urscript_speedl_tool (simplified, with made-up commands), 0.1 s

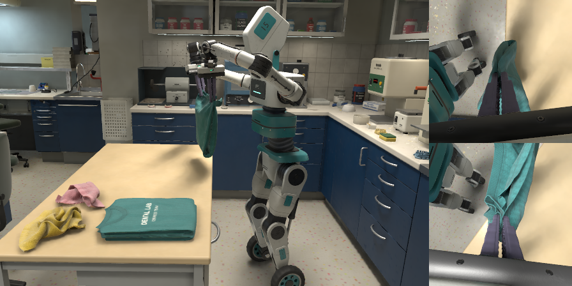R -63 254 1966, 20 95 -22, -88 7 -47, 6. L -6 255 1769, 7 99 12, -98 9 -17, 5. Base. Camera 1442, 0 26 97, 100 -2 0

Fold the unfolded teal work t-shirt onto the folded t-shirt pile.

right: speedl(in_tool([0.000, 0.000, 0.000, 0.00, 0.00, 0.00]), a=5)
right: rq_move(245)
left: speedl(in_tool([0.000, 0.000, 0.000, 0.00, 0.00, 0.00]), a=5)
left: rq_move(255)
set_base([-0.135, 0.000, -0.01])
